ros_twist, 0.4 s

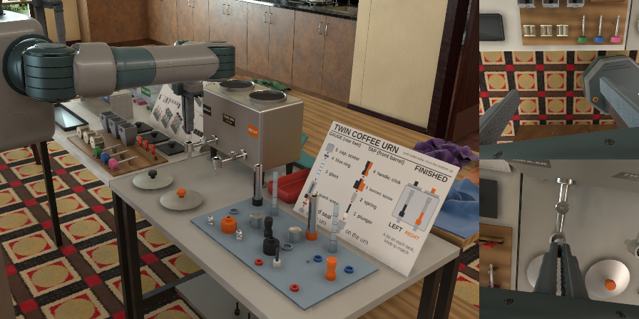R 648 22 174, 0 0 -100, -15 -99 0, 7. L 420 473 431, 0 0 -100, 0 -100 0, 128. Base. Camera -402 -1267 790, 65 64 -41, 71 -71 1

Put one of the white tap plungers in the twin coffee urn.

right_twist: {linear: {x: -0.002, y: 0.005, z: -0.044}, angular: {x: 0.00, y: -0.02, z: 0.02}}
right_gripper: {position: 0.000}
left_twist: {linear: {x: 0.000, y: 0.000, z: 0.000}, angular: {x: 0.00, y: 0.00, z: 0.00}}
left_gripper: {position: 0.128}
cmd_vel: {linear: {x: 0.000, y: 0.000}, angular: {z: 0.000}}
